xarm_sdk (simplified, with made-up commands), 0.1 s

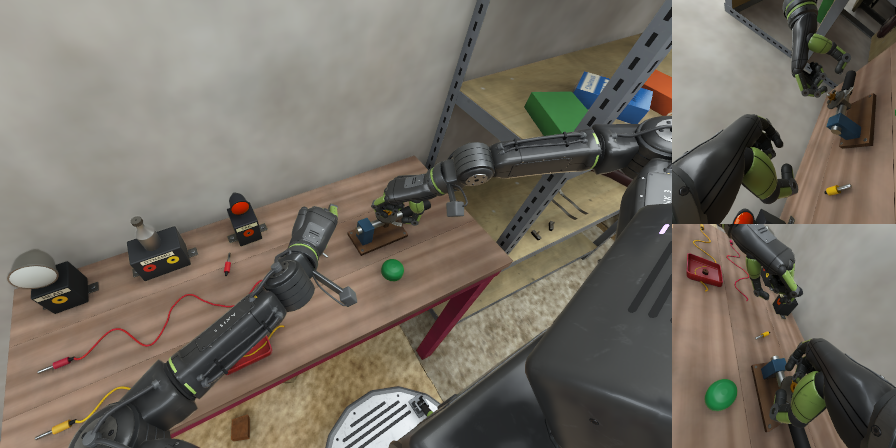R 450 -162 123, 3 6 -100, 72 69 6, 18, tips 17 24 106, 17 70 108, 6 44 74, -10 40 66, -21 39 59. L 501 4 141, 56 -26 -79, -42 73 -54, 16, tips 17 -26 106, 17 -68 108, 6 -44 74, -10 -40 66, -22 -39 59. Base. Camera 108 217 737, 51 -33 -79, -51 -86 2
right.set_servo_cartesian([450.1, -162.4, 123.2, 176.3, -1.1, 133.7])
right.set_gripper_position(158)
right.move_thumb(16.7, 24.0, 106.2)
right.move_index(16.8, 70.1, 107.7)
right.move_middle(6.5, 43.7, 74.0)
right.move_ring(-9.7, 40.0, 65.9)
right.move_little(-21.1, 39.3, 59.2)
left.set_servo_cartesian([500.9, 3.6, 141.1, -145.8, 17.4, -138.8])
left.set_gripper_position(137)
left.move_thumb(17.1, -25.5, 106.2)
left.move_index(17.1, -68.2, 107.7)
left.move_middle(6.3, -43.9, 74.5)
left.move_ring(-9.9, -40.1, 66.1)
left.move_little(-21.7, -38.8, 59.3)
base.move(0.0, 0.0, 0.0)

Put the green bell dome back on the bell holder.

right.set_servo_cartesian([431.1, -154.4, 120.0, 177.2, 0.1, 152.7])
right.set_gripper_position(159)
right.move_thumb(16.7, 23.7, 106.0)
right.move_index(16.6, 70.2, 107.3)
right.move_middle(6.5, 43.7, 74.1)
right.move_ring(-9.7, 39.9, 65.9)
right.move_little(-21.4, 39.8, 58.9)
left.set_servo_cartesian([501.0, 3.5, 140.9, -145.8, 17.4, -138.8])
left.set_gripper_position(141)
left.move_thumb(16.9, -25.9, 106.0)
left.move_index(17.1, -68.4, 107.8)
left.move_middle(6.3, -43.9, 74.9)
left.move_ring(-9.9, -40.4, 66.1)
left.move_little(-21.5, -38.8, 59.3)
base.move(-0.1, 0.0, 0.0)
